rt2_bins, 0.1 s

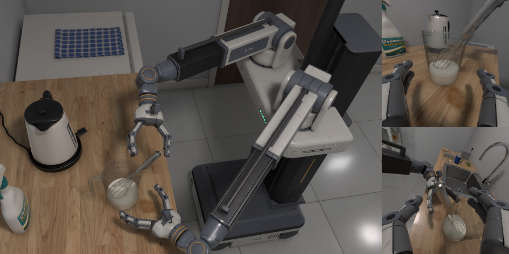R 606 301 216, 7 93 -37, 94 6 34, 89, tips 0 -53 146, 12 52 147, -12 52 147. L 646 392 78, 57 -81 -12, -82 -58 0, 125, tips 0 72 146, 12 -70 147, -12 -70 147. Camera 698 953 1113, -20 -62 -76, -97 20 9

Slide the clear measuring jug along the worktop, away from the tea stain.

0 124 111 136 128 128 128 74 128 128 128 128 128 128 128 128 128 135 119 126 128 128 128 17 128 128 128 128 128 128 128 128 128
